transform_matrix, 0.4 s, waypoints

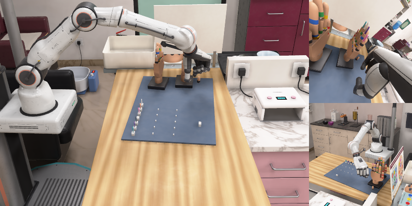R 769 194 86, 0 0 -100, 47 88 0, 18, tips 24 39 154, 24 95 156, 9 62 105, -14 57 94, -31 55 85. Base. Camera 714 -1308 823, -8 86 -50, 100 8 -2
matrix: -0.883 0.470 -0.001 0.769 0.470 0.883 0.004 0.194 0.002 0.003 -1.000 0.086; gripper: 0.018; thumb: 0.024 0.039 0.154; index: 0.024 0.095 0.156; middle: 0.009 0.062 0.105; ring: -0.014 0.057 0.094; little: -0.031 0.055 0.085
base: 0.000 0.000 0.000

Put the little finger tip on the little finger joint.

matrix: -0.968 0.240 0.069 0.810 0.242 0.970 0.019 0.316 -0.063 0.036 -0.997 0.056; thumb: 0.024 0.038 0.154; ring: -0.014 0.057 0.093; little: -0.030 0.055 0.085
